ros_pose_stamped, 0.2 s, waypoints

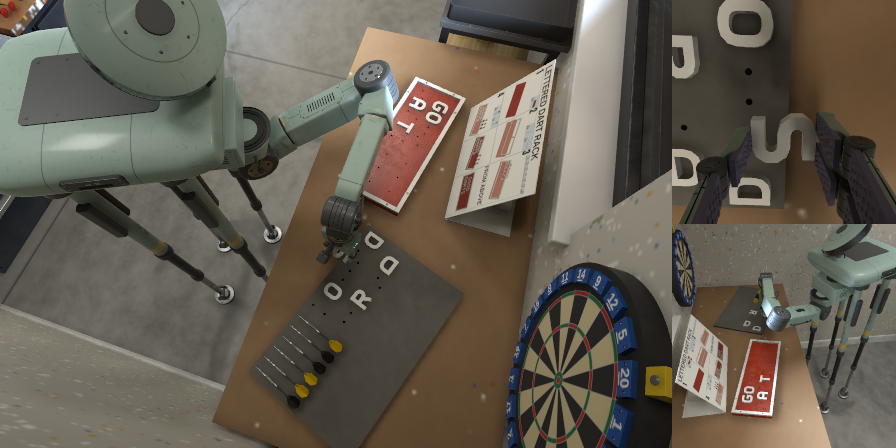R 431 -263 86, 0 -1 -100, -73 69 -1, 49. Base. Camera 406 -585 1096, 2 37 -93, 99 -11 -3
pose: {position: {x: 0.4311, y: -0.2629, z: 0.0858}, orientation: {x: 0.395, y: -0.919, z: 0.004, w: 0.002}}
gripper: {position: 0.0490}
base: {forward: 0.0000, left: 0.0000, turn_left: 0.000}

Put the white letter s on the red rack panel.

pose: {position: {x: 0.4654, y: -0.2051, z: 0.0848}, orientation: {x: 0.403, y: -0.915, z: -0.002, w: 0.000}}
gripper: {position: 0.0354}
